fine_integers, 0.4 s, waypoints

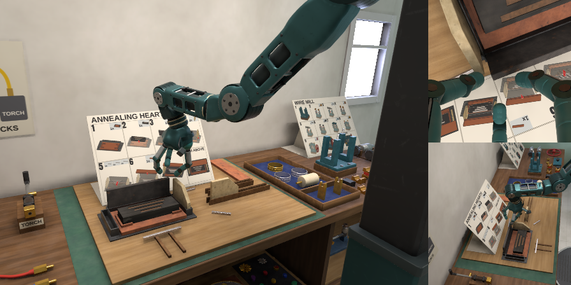R 555 162 933, 28 17 -95, 69 65 32, 45, tips 0 -31 152, 27 15 152, -27 15 152. Base. Camera -322 524 1320, 82 -49 -30, -51 -86 3
55531,16171,93346,11668,26803,3942,4482,0,-3071,15223,2658,1535,15231,-2661,1536,15224,0,0,0

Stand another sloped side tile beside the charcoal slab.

56468,15852,93625,18428,22967,5327,4451,0,-3043,15219,2638,1505,15226,-2654,1486,15213,-21,0,-1
